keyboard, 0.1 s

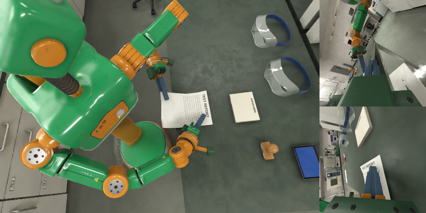R 73 744 232, 42 55 72, -28 83 -48, 0. L -72 709 311, 27 22 -94, -60 80 1, 2. Camera 1610, -12 93 36, 99 13 0

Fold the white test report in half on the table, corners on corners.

L> d3 r5 k1 j4 x2
